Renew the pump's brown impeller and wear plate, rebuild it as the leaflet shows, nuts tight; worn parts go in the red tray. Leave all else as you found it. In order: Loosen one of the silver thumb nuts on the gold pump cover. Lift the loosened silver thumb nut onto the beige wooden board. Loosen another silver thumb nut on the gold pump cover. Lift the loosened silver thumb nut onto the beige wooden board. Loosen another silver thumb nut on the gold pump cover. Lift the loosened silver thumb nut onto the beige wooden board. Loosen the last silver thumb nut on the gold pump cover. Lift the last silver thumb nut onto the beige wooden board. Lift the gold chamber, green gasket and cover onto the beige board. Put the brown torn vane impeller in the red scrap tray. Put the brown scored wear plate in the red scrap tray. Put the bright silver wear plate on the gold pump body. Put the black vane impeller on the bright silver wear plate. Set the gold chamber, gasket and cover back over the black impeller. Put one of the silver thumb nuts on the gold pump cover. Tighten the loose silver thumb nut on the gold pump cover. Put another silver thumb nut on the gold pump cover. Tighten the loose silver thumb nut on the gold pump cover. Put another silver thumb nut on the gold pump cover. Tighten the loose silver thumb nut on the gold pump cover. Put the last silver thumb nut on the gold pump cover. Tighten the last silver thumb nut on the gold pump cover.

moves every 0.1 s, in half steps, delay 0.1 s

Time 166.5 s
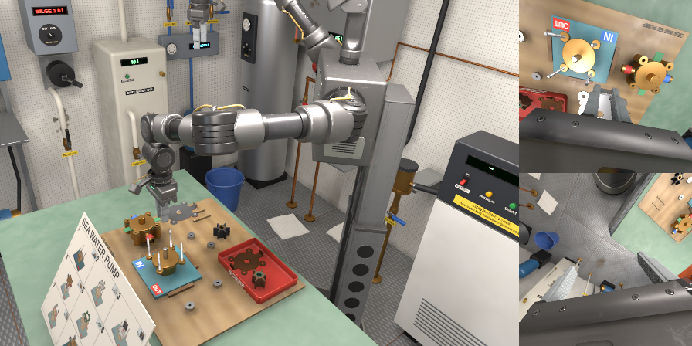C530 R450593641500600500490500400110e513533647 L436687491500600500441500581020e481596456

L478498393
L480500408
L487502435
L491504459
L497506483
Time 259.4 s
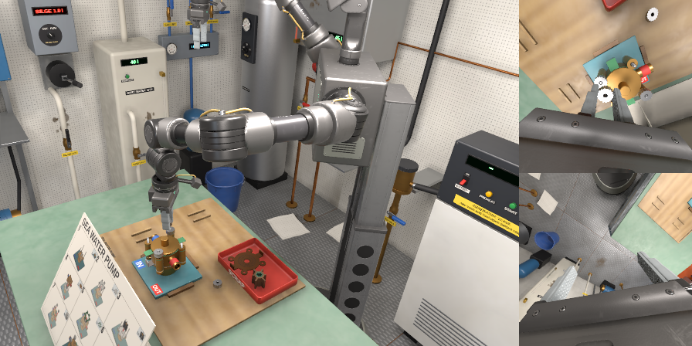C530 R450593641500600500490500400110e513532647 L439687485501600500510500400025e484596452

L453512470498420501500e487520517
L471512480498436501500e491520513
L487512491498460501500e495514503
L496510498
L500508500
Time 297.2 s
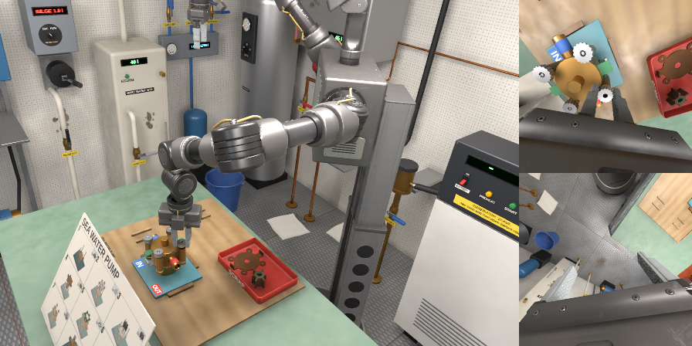C530 R450593641500600500490500400110e513533647 L455695476500600500597500477025e493594440

L501502497500574500500
hold
hold
hold
L499502498500450500510
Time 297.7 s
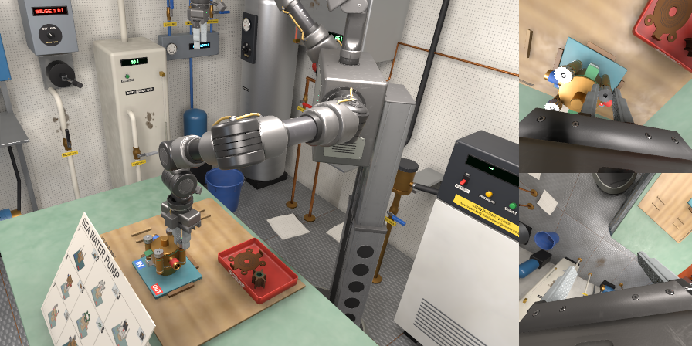C530 R450593641500600500490500400110e513533647 L455695476500600500578500438025e493594440

L500502500500400500505
L500502500500372500500e502510496
L500500500500370500500
L500498500500370500500
L501498502500372500500
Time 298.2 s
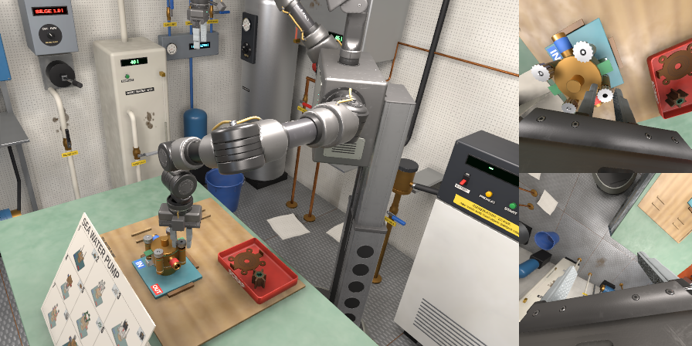C530 R450593641500600500490500400110e513533647 L455695476500600500598500521030e493597439

L501500502500370500500
L500500500500370500500
L499500498500370500500e504512495
L500500500500370500500
L501500502500370500500
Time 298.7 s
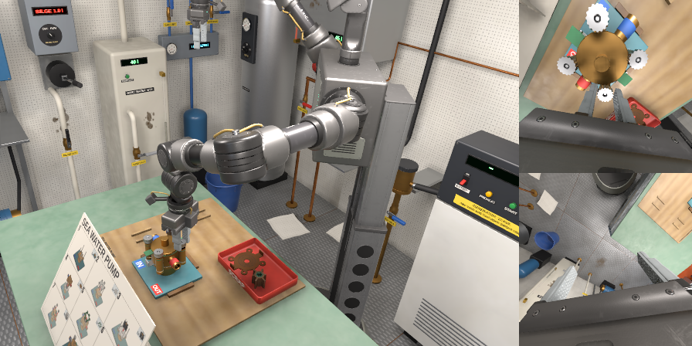C530 R450593641500600500490500400110e513533647 L455695476500600501523499597030e494600438

L501500502500372500500e502506499
L500500500500370500500
L500500500500370500500
L500500500500370500500
L500498500500372500500
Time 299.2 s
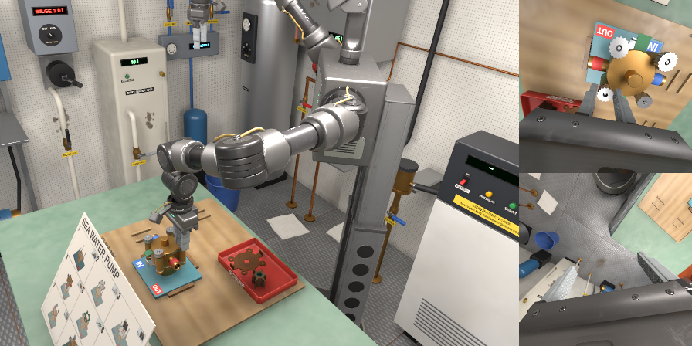C530 R450593641500600500490500400110e513533647 L455695476499600500422499563030e495603437

L500500500500372500500e500502500
L500500500500370500500e497490502
L500500500500372500500
L500498500500372500500
L500500500502370499500e500498500
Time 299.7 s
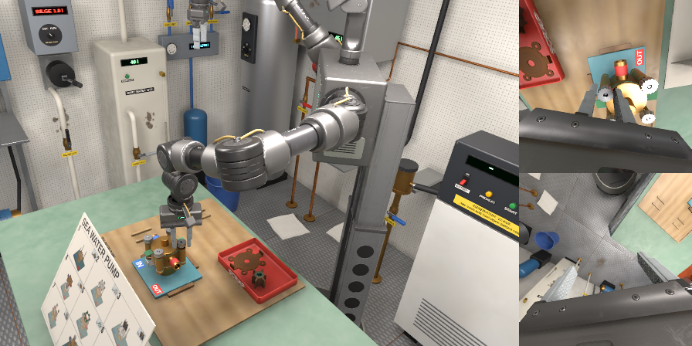C530 R450593641500600500490500400110e513533647 L455695476499600500410499457030e495604437

L500500500502372499500e498492501
L500500500500370500500
L503500501500386500470
L502500499500470500500e502498499
L500500500500562500500
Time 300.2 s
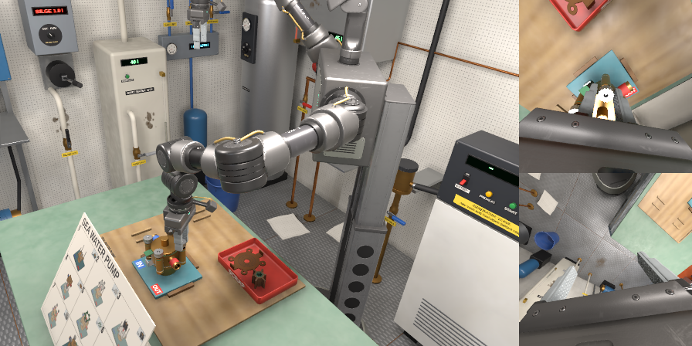C530 R450593641500600500490500400110e513533647 L455695476500600500489500401026e495604437

L501500502500618500500
L501500502500630500500
L501500502500632500500e497484507
L501500502500628500500
L501500502500630500500
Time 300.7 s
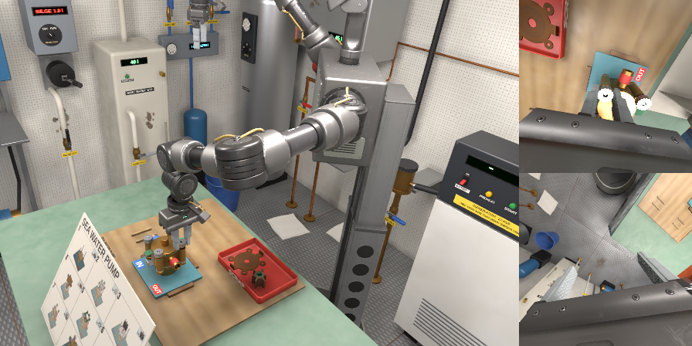C530 R450593641500600500490500400110e513533647 L455695476500600500411500454025e495601437

L501500502500630500500
L501500502500630500500e496484505
L501500502500628500500
L501500502500630500500
L501500502500630500500
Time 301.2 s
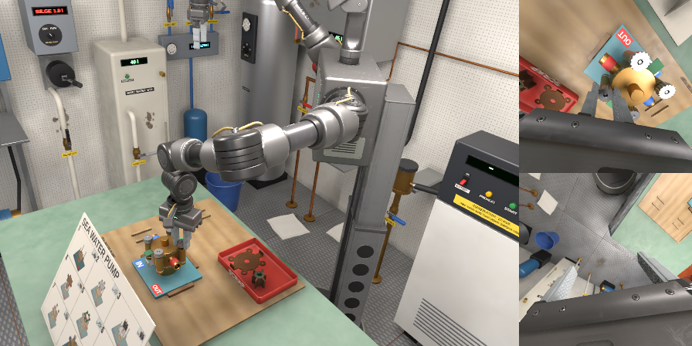C530 R450593641500600500490500400110e513533647 L455695476500600500420500560025e494598438

L501500502500630500500e496484505
L501500502500630500500
L501500502500630500500
L501500502500630500500e500500500
L501500502500628500500
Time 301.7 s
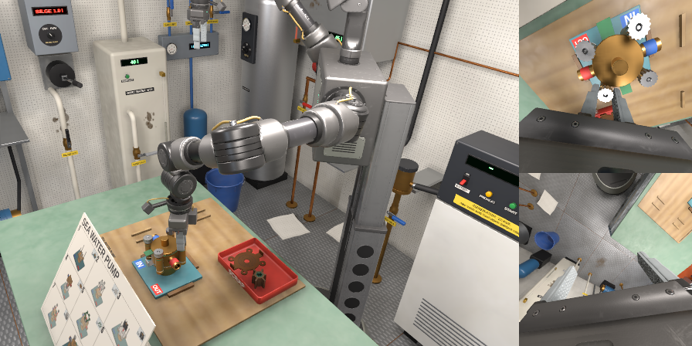C530 R450593641500600500490500400110e513533647 L455695476500600500520500598025e493595440

L501500502500630500500
L501500502500632500500e501502497
L501500502500628500500
L501500502500628500500
L501500502500630500500
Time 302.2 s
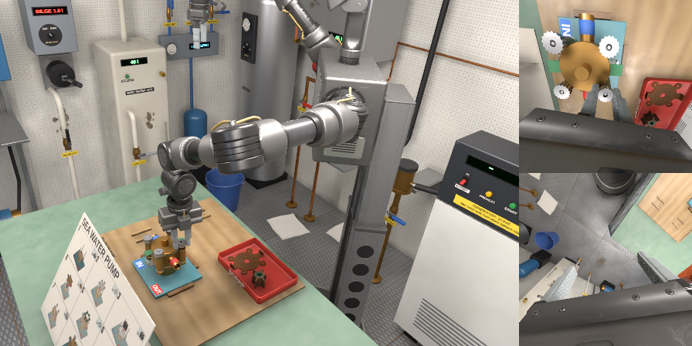C530 R450593641500600500490500400110e513532647 L455695476500600500597500525025e493595440

L501500502500630500500
L501500502500622500500
L501500502500580500500
L501500502500534500500
hold
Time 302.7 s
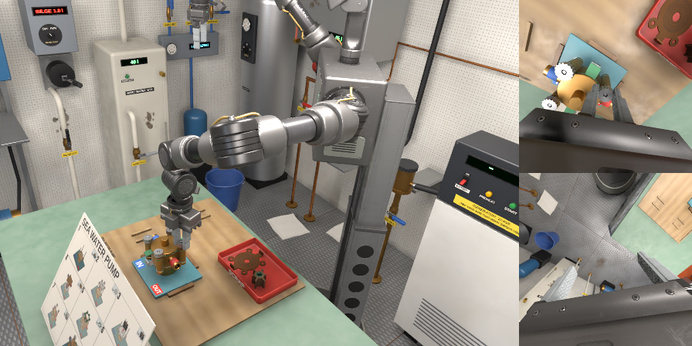C530 R450593641500600500490500400110e513532647 L455695476500600499579500439025e492593441

hold
L501500502500450500510e500500500
L501500502500400500506
L500500500500372500500
L499500498500368500500
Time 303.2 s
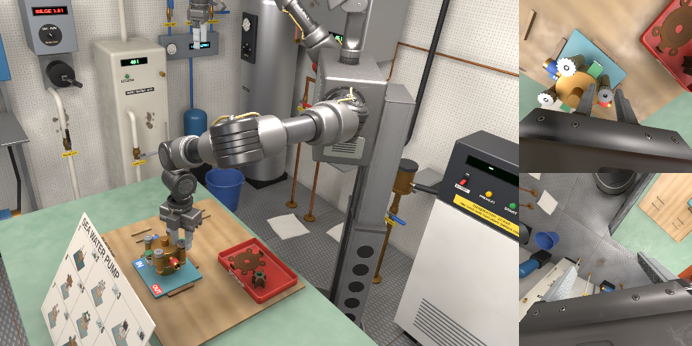C530 R450593641500600500490500400110e513533647 L455695476501600499597499476035e492595440

L501500497500370500500e506512491
L502500499500370500500
L501500502500370500500
L501500502500370500500
L498498501498370501500e502508496
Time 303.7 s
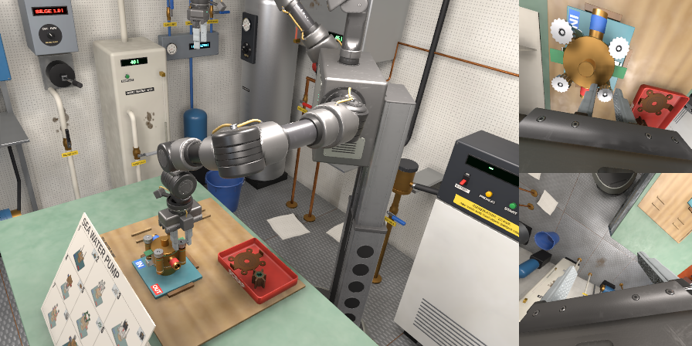C530 R450593641500600500490500400110e513533647 L455696476501600500563499578031e494599438

L500500500498372501500
L500500500500370500500
L502500499500370500500
L500500500500370500500e503510493
L500500500500372500500
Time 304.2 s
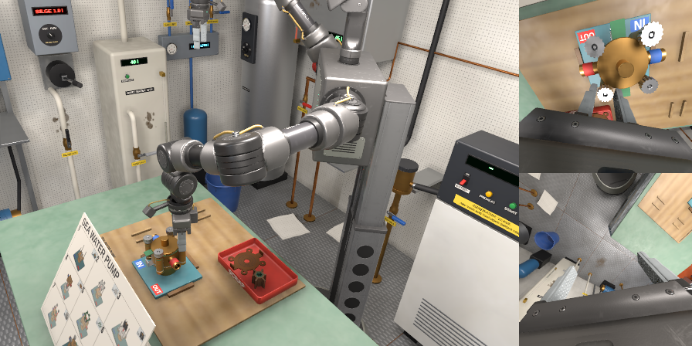C530 R450593641500600500490500400110e513533647 L455695476500600500458500591031e495602437

L500500500500370500500
L500500500500370500500
L500500500500372500500e499508498
L500500500500370500500
Re500500500 L500498500500370500500e497492502
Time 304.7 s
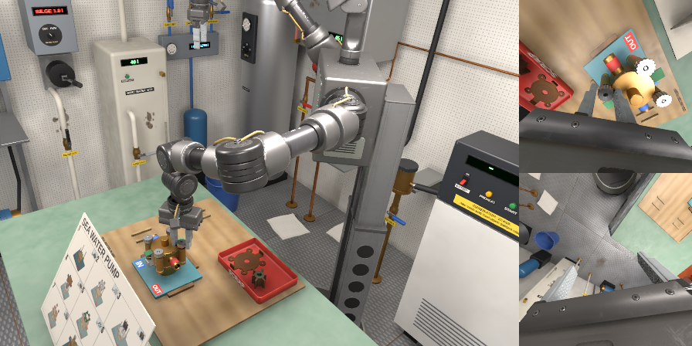C530 R450593641500600500490500400110e513533647 L455696476500600500400500501031e495604437

L500500500500370500500
L500498500500370500500
L501500502500372500500e498498501
L500500500500370500500e495488503
L500500500500388500469
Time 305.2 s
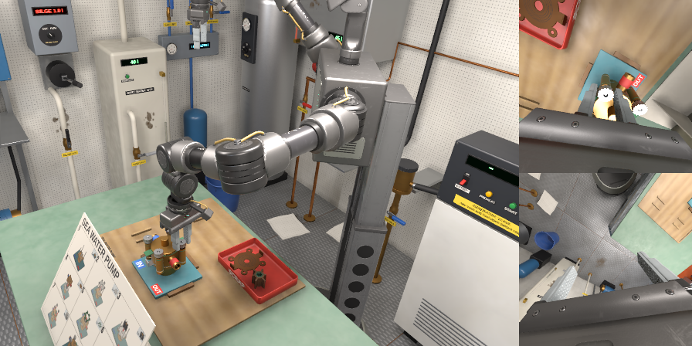C530 R450593641500600500490500400110e513533647 L455696476499600500456499410031e495603437

L500500500500470500500
L501500502500562500500
L501500502502618499500e498486501
L501500502502630499500
L501500502500630500500
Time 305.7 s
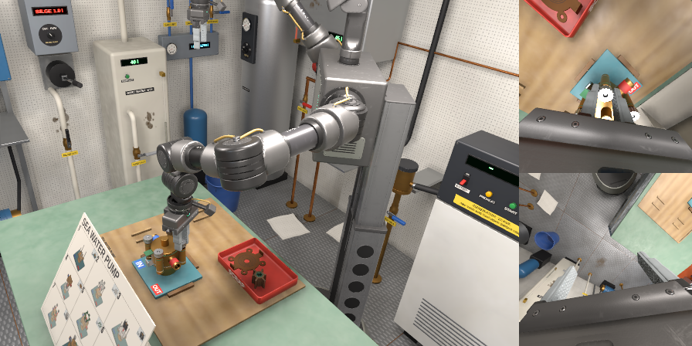C530 R450593641500600500490500400110e513533647 L455696476500600500440500420025e495602438

L501500502500630500500
L501500502500630500500e496484505
L501500502500630500500
L501500502500628500500
L501500502500630500500
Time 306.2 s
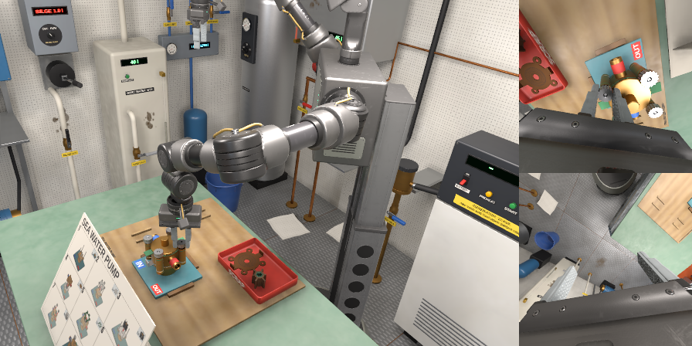C530 R450593641500600500490500400110e513533647 L455696476500600500402500519025e494599438

L501500502500630500500e496486505
L501500502500630500500
L501500502500630500500e494480509
L501500502500632500500
L501500502500630500500e500500500
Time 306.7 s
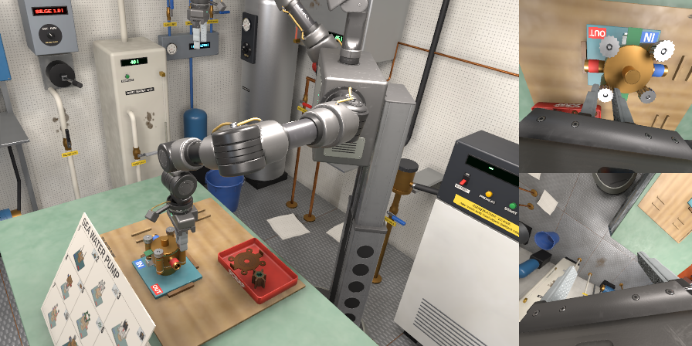C530 R450593641500600500490500400110e513533647 L455696476500600500475500597025e493595440

L501500502500630500500
L501500502500628500500
L501500502500630500500e498502501
L501500502500630500500
L501500502500630500500
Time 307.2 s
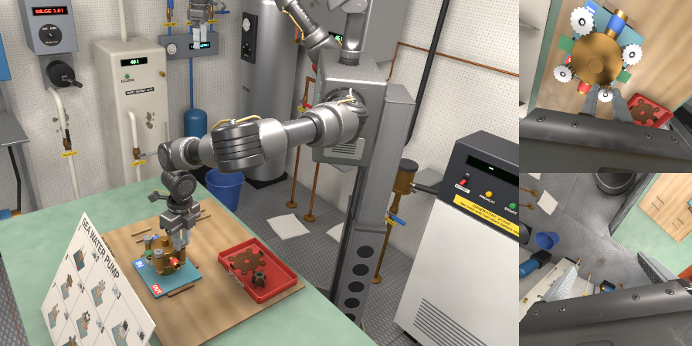C530 R450593641500600500490500400110e513533647 L455696476500600500577500564025e493595440

L501500502500630500500e502504496
L501500502500630500500
L501500502500628500500
L501500502500620500500
L501500502500580500500
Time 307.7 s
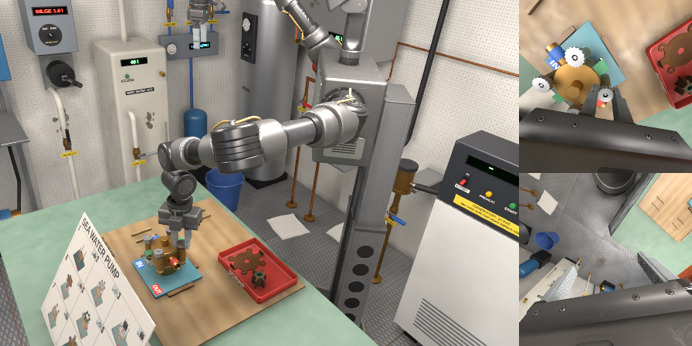C530 R450593641500600500490500400110e513533647 L455696476500600500591500459025e492595440

hold
L501500502500506500500
hold
hold
L501500502500450500510
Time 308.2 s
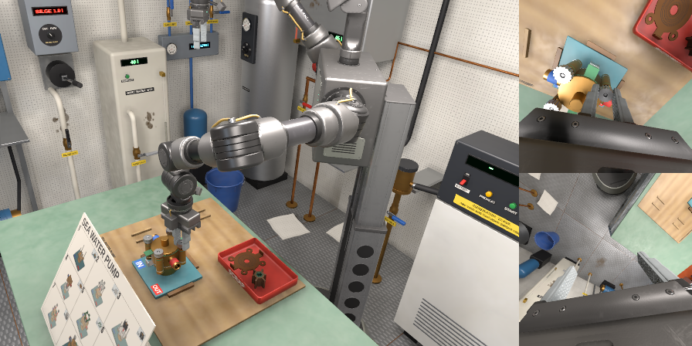C530 R450593641500600500490500400110e513533647 L455696476500600499578499438025e492594440

L501500502500400500506e502510496
L501500502500372500500
L501500502500368500500
L500498500500368500500e504512495
L500498500500370500500
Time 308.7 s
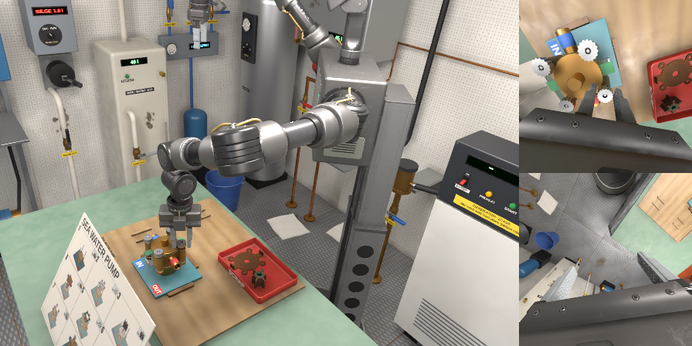C530 R450593641500600500490500400110e513533647 L455696476501600500595499531031e493598439

L500500500500368500500
L500500500500370500500
L501500497498370501500e504510495
L500500500498370501500
L501500502500370500500
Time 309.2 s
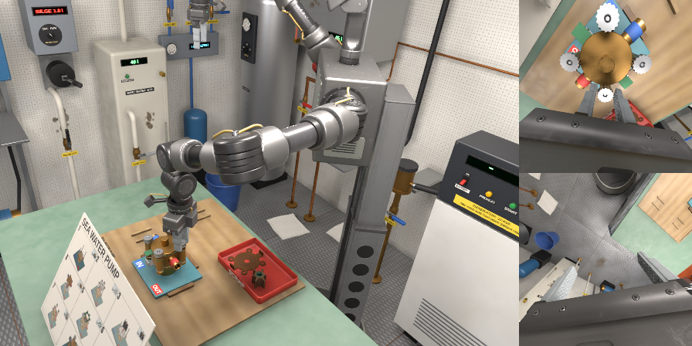C530 R450593641500600500490500400110e513533647 L455696476500600500512500599031e494601438

L500500500500372500500
L500500500500372500500e501510494
L500500500500370500500
L500500500500372500500
L502500499500370500500
